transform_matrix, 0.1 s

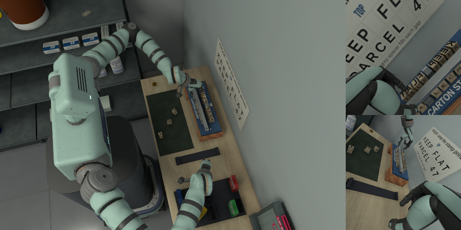R 434 -213 158, 0 1 -100, 57 82 1, 18, tips 13 18 105, 13 61 106, 5 36 62. L 519 192 117, 5 1 -100, -100 0 -5, 19, tips 13 -17 104, 13 -61 106, 5 -36 62. Base. Camera 280 -512 1321, 7 45 -89, 97 -24 -4
right matrix: -0.824 0.566 0.004 0.434 0.566 0.824 0.006 -0.213 0.000 0.007 -1.000 0.158; gripper: 0.018; thumb: 0.013 0.018 0.105; index: 0.013 0.061 0.106; middle: 0.005 0.036 0.062
left matrix: 0.002 -0.999 0.050 0.519 -1.000 -0.001 0.007 0.192 -0.007 -0.050 -0.999 0.117; gripper: 0.019; thumb: 0.013 -0.017 0.104; index: 0.013 -0.061 0.106; middle: 0.005 -0.036 0.062
base: 0.000 0.000 0.000

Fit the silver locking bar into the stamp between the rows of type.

right matrix: -0.682 0.731 0.024 0.452 0.731 0.682 0.020 -0.159 -0.002 0.031 -1.000 0.158; index: 0.013 0.060 0.106; middle: 0.005 0.036 0.063
left matrix: -0.007 -0.998 0.067 0.519 -1.000 0.007 0.006 0.232 -0.007 -0.067 -0.998 0.117; middle: 0.005 -0.037 0.062
